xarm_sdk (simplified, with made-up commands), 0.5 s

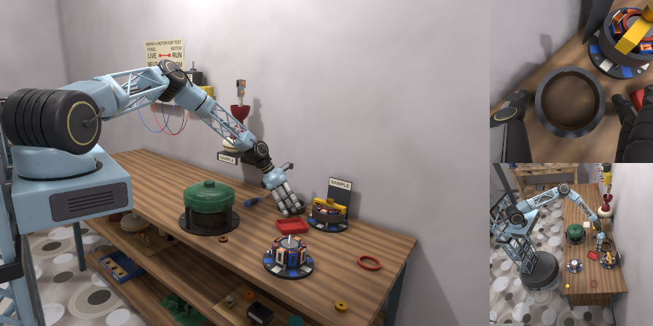R 916 124 38, 46 -37 -81, -61 -79 1, 152, tips 0 -90 176, 30 125 157, 0 88 178, -30 122 159. Base. Camera 12 -741 583, 57 77 -29, 81 -59 3
arm.set_servo_cartesian([916.4, 124.3, 38.3, 179.1, -36.4, -37.3])
arm.set_gripper_position(850)
arm.move_thumb(0.0, -90.2, 176.0)
arm.move_index(30.3, 124.7, 156.9)
arm.move_middle(0.0, 87.9, 178.3)
arm.move_ring(-30.3, 122.0, 159.4)
base.move(0.0, 0.0, 0.0)

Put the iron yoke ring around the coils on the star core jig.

arm.set_servo_cartesian([916.7, 124.2, 27.2, 179.1, -36.4, -37.2])
arm.set_gripper_position(632)
arm.move_thumb(0.0, -74.1, 176.3)
arm.move_index(30.3, 124.7, 157.1)
arm.move_middle(0.0, 69.6, 178.5)
arm.move_ring(-30.3, 125.5, 156.1)
